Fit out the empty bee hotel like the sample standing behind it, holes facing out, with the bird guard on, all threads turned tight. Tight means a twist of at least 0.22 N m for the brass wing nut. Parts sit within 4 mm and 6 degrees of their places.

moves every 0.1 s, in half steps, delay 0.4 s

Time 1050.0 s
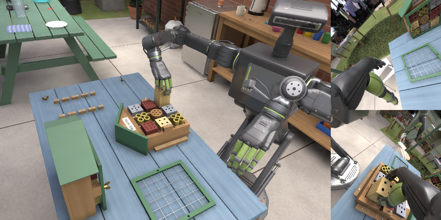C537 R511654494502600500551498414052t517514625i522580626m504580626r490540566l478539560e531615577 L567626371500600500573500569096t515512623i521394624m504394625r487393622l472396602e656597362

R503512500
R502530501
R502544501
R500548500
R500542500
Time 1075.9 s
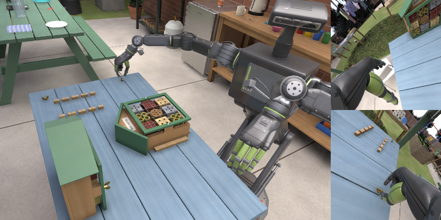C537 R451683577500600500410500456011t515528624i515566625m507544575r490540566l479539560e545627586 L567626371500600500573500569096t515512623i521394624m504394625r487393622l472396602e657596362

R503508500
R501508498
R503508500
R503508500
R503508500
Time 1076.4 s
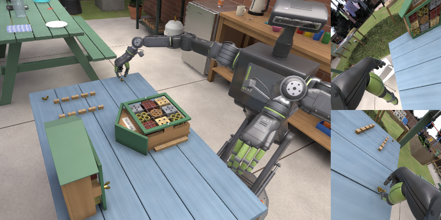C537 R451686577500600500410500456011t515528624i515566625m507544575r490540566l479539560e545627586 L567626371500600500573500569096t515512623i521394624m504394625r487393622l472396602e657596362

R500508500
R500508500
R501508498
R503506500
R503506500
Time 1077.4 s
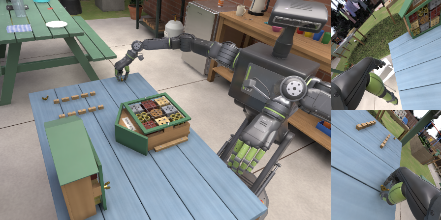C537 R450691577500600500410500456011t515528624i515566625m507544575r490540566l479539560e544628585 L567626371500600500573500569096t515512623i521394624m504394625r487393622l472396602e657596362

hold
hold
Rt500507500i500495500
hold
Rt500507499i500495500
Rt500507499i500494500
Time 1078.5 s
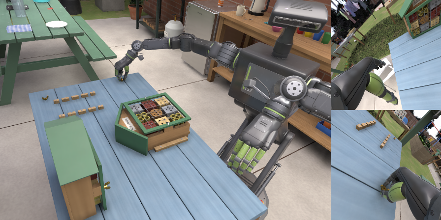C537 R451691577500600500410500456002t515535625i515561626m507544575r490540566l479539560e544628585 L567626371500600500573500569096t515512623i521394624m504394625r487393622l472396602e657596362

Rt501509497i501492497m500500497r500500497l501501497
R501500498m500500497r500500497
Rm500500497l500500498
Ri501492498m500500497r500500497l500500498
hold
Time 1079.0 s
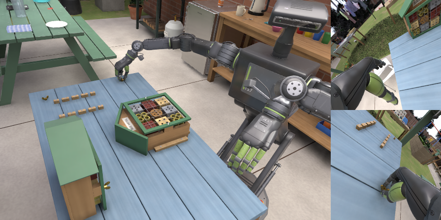C537 R451691577500600500410500456002t515535624i516559625m507544572r490540563l479539557e544628585 L567626371500600500573500569096t515512623i521394624m504394625r487393622l472396602e657596362

Rm500500497r500501497l500501498
hold
Rm500500497l500501498
Rm500500497r499501498
R501496498
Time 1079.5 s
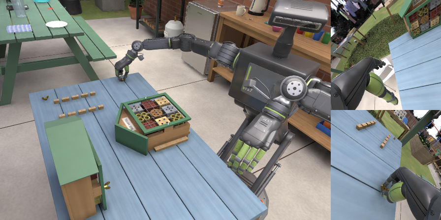C537 R451691577500600500410500456002t515535624i516559625m507544568r490540559l479540554e544628585 L567626371500600500573500569096t515512623i521394624m504394625r487393622l472396602e657596362

R501490498
R501482498t502508498i501493498m500501499r500502499l500501499
R504474498t501505499i500496499m500501501r500501501l500500501
R504456498m500500502r500500502
R504432498m500499503r500499503l501499503
R506404492t500504499i501495498m500499503r500499503
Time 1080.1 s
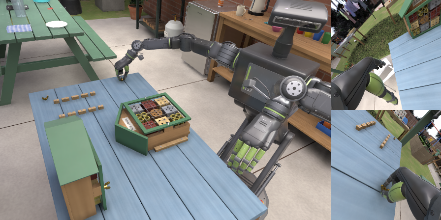C537 R450690577500600500410500456002t515535624i516559626m507544564r490541556l478541552e544628585 L567626371500600500573500569096t515512623i521394624m504394625r487393622l472396602e657596362

R512388481
R525392457
R538410431t500506498i501494498e520502510
R546440409500498500500t500507498i501493498m500500499r500501499l500500499
R554468395t500508498
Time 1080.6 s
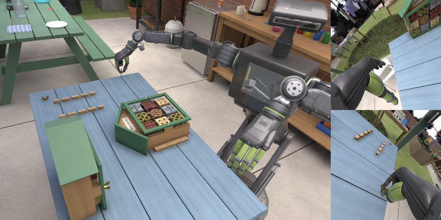C537 R451673576499600500410500456002t516535624i516560626m507544567r490541559l479541554e546625587 L567626371500600500573500569096t515512623i521394624m504394625r487393622l472396602e657597362

R557488388498498499500t500508498i501492498m500501498r500501498l500501498
R559496386t500509498i501491498m500501498r500501498
R560498385i501491497m500501498r500501498l500501498e498500499
R559498386m500500498r500501498e489502494
R557498385498498499500e479490491
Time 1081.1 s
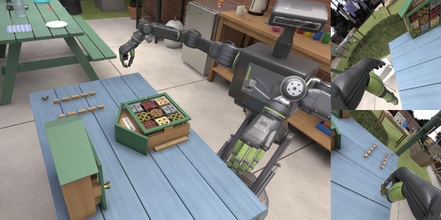C537 R462656555499600501411499455001t516535624i516560625m507544566r490542559l478541554e552625590 L567626371500600500573500569096t515512623i521394624m504394625r487393622l472396602e657597362

R559500386e470484487
R559500386e455486476
R559496386e446484469
R559496386
R559500386501498498500
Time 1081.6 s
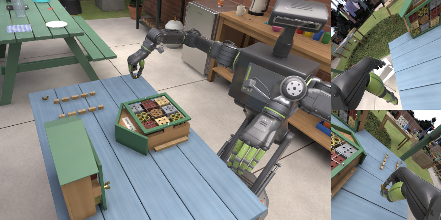C537 R477656524499600500411499454002t515535625i516559625m507545563r490543556l478542551e551623590 L567626371500600500573500569096t515512623i521394624m504394625r487393622l472396602e657596362

R559500386
R559498386498498499500
R560498388
R560496388
R560498388e429464376
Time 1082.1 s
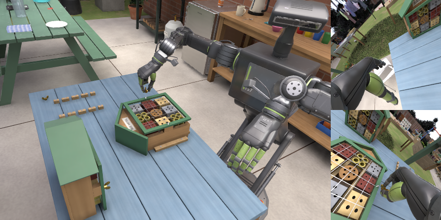C537 R492657494499600501412500453002t515535625i516559625m507545563r490543556l478542551e536617580 L567626371500600500573500569096t515512623i521394624m504394625r487393622l472396602e656596362

R558498391e441464372
R550496405e459470379
R544496423500498500500
R530498447t501508497i501493498
R519498469t501506498i501496499m499500501r500499501l501500501
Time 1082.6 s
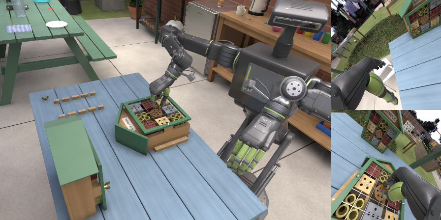C537 R508657463500600500412500453002t515535625i516559625m507545563r490543556l478542551e514609554 L567627371500600500573500569096t515512623i521394624m504394625r487393622l472396602e656596362

R512498481t500505498m499500502r500499502l501499502
R508498489t500504499m500499503r500499503
R505498494m500499503l500499502
R502498497r500499502
R503498500
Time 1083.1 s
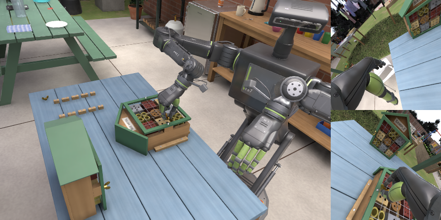C537 R516656447499600500412500452002t516535624i516560625m507545564r490543557l478542552e508604530 L567626371500600500573500569096t515512623i521394624m504394625r487393622l472396602e657596362

R503498500
hold
hold
hold
hold
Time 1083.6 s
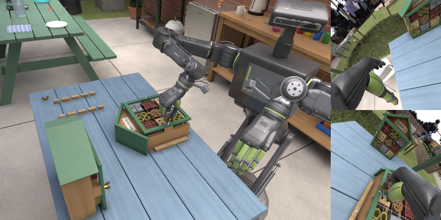C537 R517657445500600500412500452002t515535624i516560625m506543567r490541560l478540554e507604528 L567626371500600500573500569096t515512623i521394624m504394625r487393622l472396602e657596362

hold
hold
hold
hold
R500498503
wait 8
R503502502503500500500
R505504504504500501500
R505506504
R505504504503500500500
hold
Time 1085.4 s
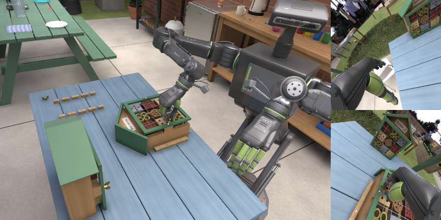C537 R517657446500600500412500452002t515535624i516560625m506543567r490541560l478540554e507604528 L567626371500600500573500569096t515512623i521394624m504394625r487393622l472396602e657596362

R503500502
hold
hold
hold
hold
hold
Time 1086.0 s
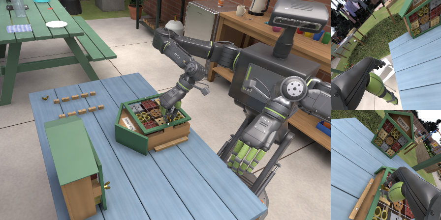C537 R517658446500600503412501452002t515535624i516560625m506543567r490541560l478540554e507604526 L567626371500600500573500569096t515512623i521394624m504394625r487393622l472396602e657596362

R502506501
R502514501
R502514501
R502510501
hold
R502500501
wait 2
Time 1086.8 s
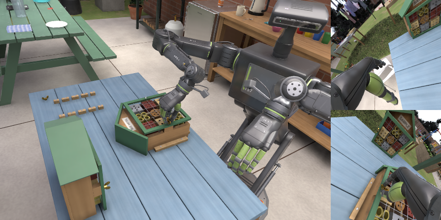C537 R517661446500600503412501452002t515535624i516560625m506543567r490541560l478540554e507605526 L567626371500600500573500569096t515512623i521394624m504394625r487393622l472396602e657596362

Rt500502499i500498499
R503498502t500501500i500500501
R506496505499500502500t500498500i500502500
R509494504497500500500t500495500i500504500
R509494504497500500500t500488500i500509499m500500502r500500502l500500501
R508494506497500500500t500488500i499512499m500499503r500499503l501499503
R506494512i499511499m500500505r500499504l501498503
R505494516i499503500m500500505l501499503
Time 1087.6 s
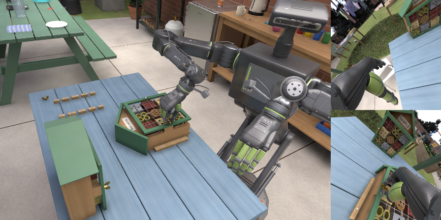C537 R518661447499600502412500452004t515534624i516563626m506544567r490541560l478540554e507605526 L567627371500600500573500569096t515512623i521394624m504394625r487393622l472396602e657596362

R502496517i500498500r500500502l500500502
R504498515r500500502l500500502
R505498514
R508498513l500500501
R509498512
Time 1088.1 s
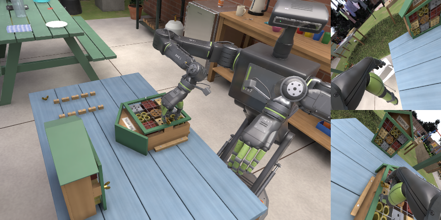C537 R519660449499600501412500452022t515522624i515575625m506543573r490540564l479539558e507606529 L567626371500600500573500569096t515512623i521394624m504394625r487393622l472396602e657596362

R512498511m500500501
R516500509i500497500
R518500506i500495500e499492494
R519500502i500493499
R518498499
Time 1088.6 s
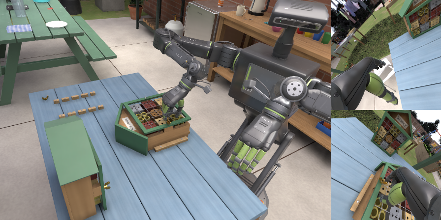C537 R520660452499600501412500452023t515521624i515576626m506543574r490540566l479539559e508606532 L567627371500600500573500569096t515512623i521394624m504394625r487393622l472396602e657596362

R518500493i501491499
R517498490498500499500i501491499
R515498486i502491499
R515498484
R510498483
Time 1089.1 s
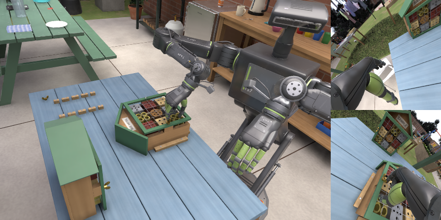C537 R524660453499600501412500453023t515521624i514576625m506543574r490540566l479539559e508605531 L567626371500600500573500569096t515512623i521394624m504394625r487393622l472396602e657596362

R506500482
R503500482i501500501
R500500483i501502501
R496500485i501504501
R491500488i500506501
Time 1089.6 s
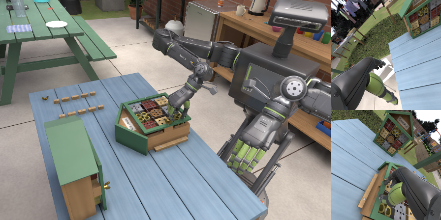C537 R526660450499600500412500453018t515521624i515567624m506543574r490540566l479539559e507604526 L567626371500600500573500569096t515512623i521394624m504394625r487393622l472396602e657596362

R489500492i499507501
R486498495i499508501
R486498499i499508501
R486498502i499508501
R486500505i498507500
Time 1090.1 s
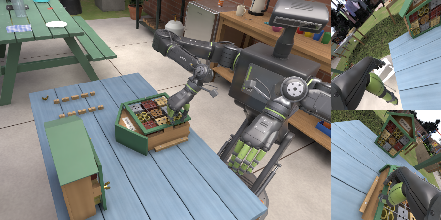C537 R525660446500600500412500452018t515522624i517566625m506543574r490540566l479539559e507604522 L567627370500600500573500569096t515512623i521394624m504394625r487393622l472396602e657596362

R487500508i498506500
R489498512
R489498514i499502500
R492498517i499501500
R495498516
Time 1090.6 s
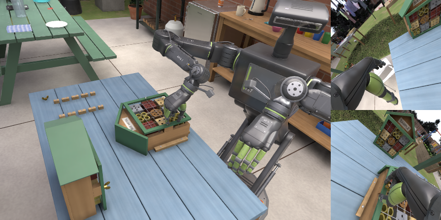C537 R522660446499600500412500452022t515522624i515574626m506543574r490540566l479539559e507605524 L567626371500600500573500569096t515512623i521394624m504394625r487393622l472396602e657596362

R498498519i499500500
R501498518
R505498516i500498500
R508498516i500497499
R512498514i500496499
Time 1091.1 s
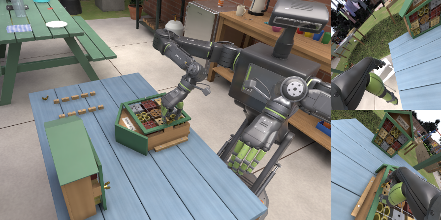C537 R519660449500600500412500452023t515521624i515575626m506543574r490540566l479539559e507606529 L567626370500600500573500569096t515512623i521394624m504394625r487393622l472396602e657596362

R514500511i500495499
R516500509i500494500e501490498
R516498505i500493500e499494494
R519498502i501492499e498496489
R520498497
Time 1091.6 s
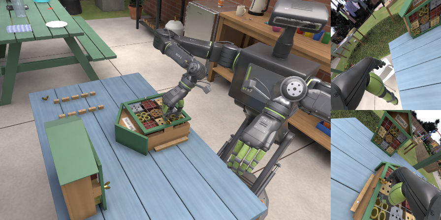C537 R521660452499600500412500452023t515521624i515577625m506543574r490540566l479539559e508606532 L567626371500600500573500569096t515512623i521394624m504394625r487393622l472396602e657596362

R518498493i501491499
R517498490
R515498486
R515498484i502495499
R510498483
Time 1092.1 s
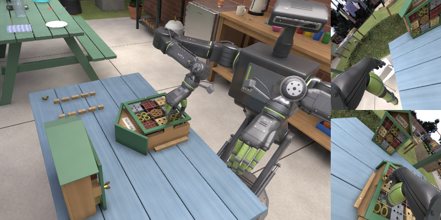C537 R524661453499600500412500453022t515521624i514574625m506543574r490540566l479539559e508605531 L567626371500600500573500569096t515512623i521394624m504394625r487393622l472396602e657596362

R506498482i501498500
R502498481i501501501
R500498483i501503501
R498500483i501504501
R494500485i500505501
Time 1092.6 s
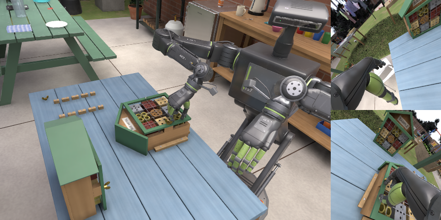C537 R526661450500600500412500453018t515521624i515567624m506543574r490540566l479539559e507605526 L567626371500600500573500569096t515512623i521394624m504394625r487393622l472396602e657596362

R490500490i500506501
R486498495i499507501
R486498499i499507501
R486498502
R486498505i499506500
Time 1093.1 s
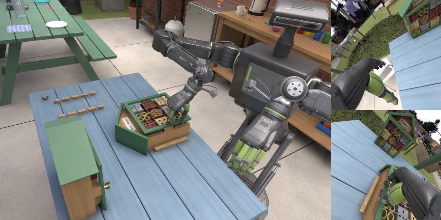C537 R525661446499600500412500453019t515522624i516567625m506543574r490540566l479539559e507604522 L567626370500600500573500569096t515512623i521394624m504394625r487393622l472396602e657596362

R487498508i498505500
R489500512i498505500
R492500514i499502500
R494498515
R494498518i499501500
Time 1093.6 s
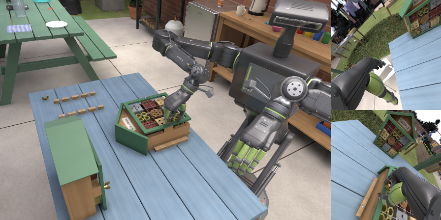C537 R522661446500600500412500452021t515522624i516572626m506543574r490540566l479539559e507605524 L567626371500600500573500569096t515512623i521394624m504394625r487393622l472396602e657596362

R498498519
R501500518i499499499
R504498518
R508498516i499497499
R512498514i500496500
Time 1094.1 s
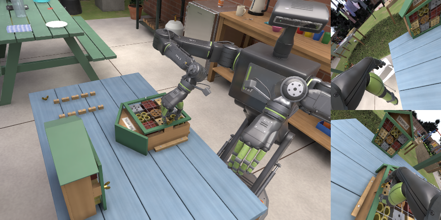C537 R519661449500600500412500452023t515522624i515575626m506543574r490540566l479539559e507606529 L567627370500600500573500569096t515512623i521394624m504394625r487393622l472396602e657596362

R514500511i500495500
Ri500494500
R505498504i501493500
Ri501492499
hold
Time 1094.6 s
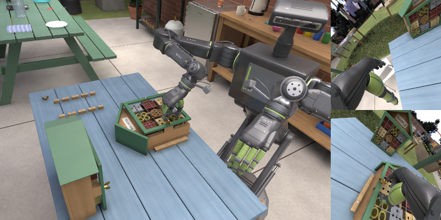C537 R521661452499600500412500453023t515521624i514577625m506543574r490540566l479539559e508606532 L567626371500600500573500569096t515512623i521394624m504394625r487393622l472396602e657596362

Ri501492499
hold
hold
hold
hold
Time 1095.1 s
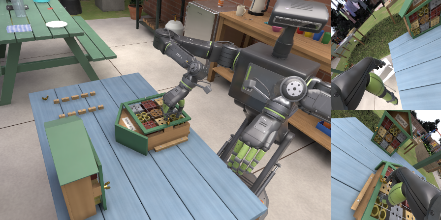C537 R521661453500600500412500453022t515521624i515574625m506543574r490540566l479539559e508606533 L567626371500600500573500569096t515512623i521394624m504394625r487393622l472396602e657596362

hold
R510498503
R518496503
R520496500
R519496495e499490482
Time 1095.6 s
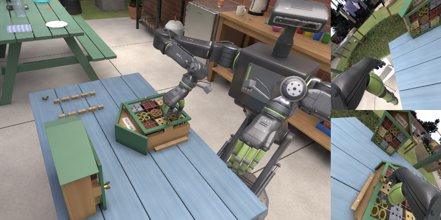C537 R521661453500600500412500453021t515521624i515572625m506543574r490540566l479539559e508606533 L567626371500600500573500569096t515512623i521394624m504394625r487393622l472396602e657596362

R519498492
R517498490
R514498488
R514498485i501498500
R510498483
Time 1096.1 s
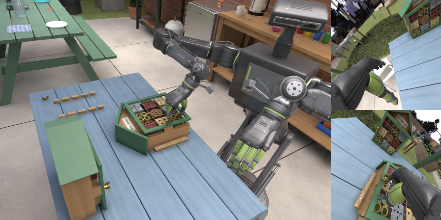C537 R524661453499600500412500453021t515521624i515571625m506543574r490540566l479539559e507605531 L567626371500600500573500569096t515512623i521394624m504394625r487393622l472396602e657596362

R506496482i501500500
R503498482i501501500
R500498483i501503500
R496498485i500504500
R492498487i500506501
